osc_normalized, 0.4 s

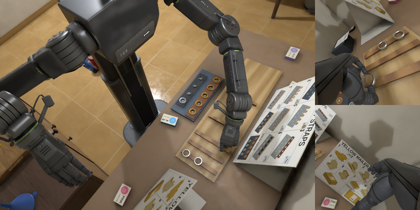R 330 -412 1195, 0 0 -100, 100 0 0, 81, tips 13 -10 103, 18 89 104, 3 90 105, -11 90 102, -24 88 86. L 533 -3 833, 0 0 -100, -35 94 0, 17, tips 14 -18 91, 14 -59 92, 5 -37 54, -8 -33 49, -18 -33 44. Base. Camera 653 -321 1690, -46 28 -84, 72 67 -17

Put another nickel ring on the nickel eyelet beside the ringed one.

[0.000, 0.000, 0.000, 0.000, 0.000, 0.000, -1.00, 0.000, 0.000, 0.000, 0.000, 0.000, 0.000, 0.000, 0.000, 0.000, 0.000, 0.000, 0.000, 0.000, 0.000, 0.000, -0.581, 0.255, 0.071, 0.001, 0.005, 0.116, 0.95, 0.000, 0.000, 0.000, 0.000, 0.000, 0.000, 0.000, -0.006, -0.009, 0.000, -0.006, -0.004, -0.001, -0.006, -0.003, 0.000, 0.000, 0.000]
